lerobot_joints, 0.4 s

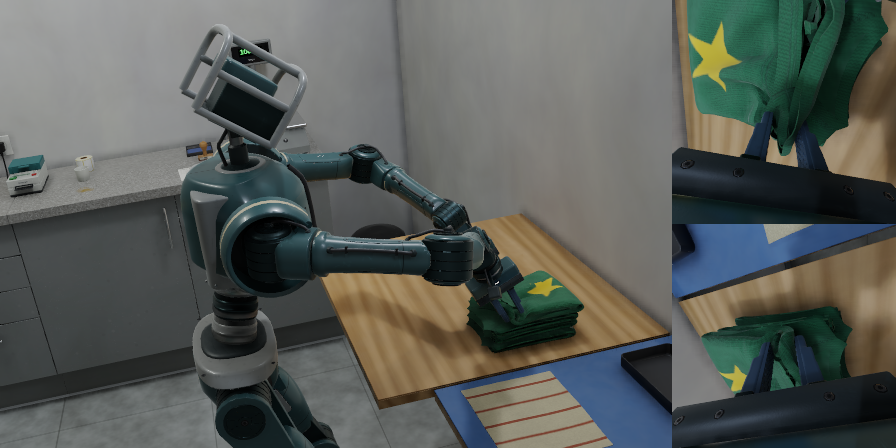R joints 88 26 -110 91 -118 58 167, 561 -95 93, 43 4 -90, -90 2 -43, 27. L joints 80 18 -100 84 58 -65 -17, 563 33 91, 42 -6 -90, -91 3 -42, 27. Torso joints 450. Base. Camera -27 -1456 970, 15 91 -39, 97 -20 -11
{"right_j1.pos": 87.8, "right_j2.pos": 26.4, "right_j3.pos": -109.7, "right_j4.pos": 90.7, "right_j5.pos": -118.1, "right_j6.pos": 58.4, "right_j7.pos": 167.2, "right_grip.pos": 24, "left_j1.pos": 80.3, "left_j2.pos": 18.1, "left_j3.pos": -99.5, "left_j4.pos": 83.9, "left_j5.pos": 58.0, "left_j6.pos": -65.4, "left_j7.pos": -16.9, "left_grip.pos": 25, "t1.pos": 450.4, "forward.pos": 0.0, "left.pos": 0.0, "turn_left.pos": 0.0}

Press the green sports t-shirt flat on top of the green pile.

{"right_j1.pos": 88.1, "right_j2.pos": 26.5, "right_j3.pos": -109.1, "right_j4.pos": 90.6, "right_j5.pos": -115.0, "right_j6.pos": 59.5, "right_j7.pos": 165.4, "right_grip.pos": 30, "left_j1.pos": 80.6, "left_j2.pos": 18.2, "left_j3.pos": -98.7, "left_j4.pos": 84.0, "left_j5.pos": 60.8, "left_j6.pos": -66.6, "left_j7.pos": -18.2, "left_grip.pos": 29, "t1.pos": 450.4, "forward.pos": 0.0, "left.pos": 0.0, "turn_left.pos": 0.0}
